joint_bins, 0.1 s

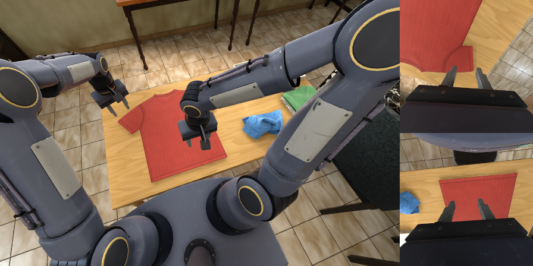R joints -10 16 20 130 -31 50 54, 297 -108 166, 0 -1 -100, 0 100 -1, 55. L joints -18 47 -13 80 -12 58 37, 550 140 134, 0 0 -100, -37 93 0, 46. Torso joints 510. Base. Camera 34 -22 726, 45 -16 -88, -33 -94 0

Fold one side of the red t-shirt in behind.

118 140 127 127 122 121 144 116 130 131 128 127 129 125 128 100 128 128 128 128
